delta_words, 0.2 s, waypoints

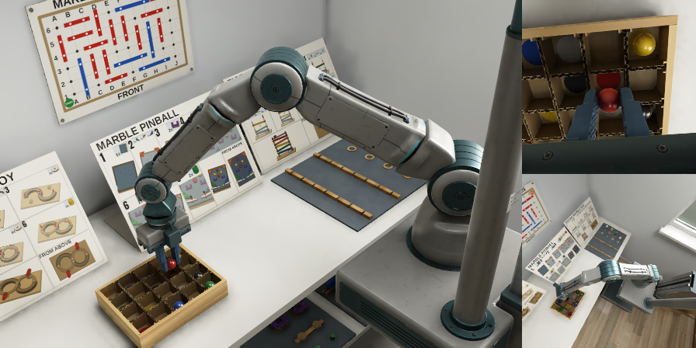R -258 903 976, 0 100 -1, 74 0 67, 23. Base. Camera 1741, -3 57 82, 100 6 0

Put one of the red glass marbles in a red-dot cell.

R up 1 near 1 tipnear 1 close 23 B500500500
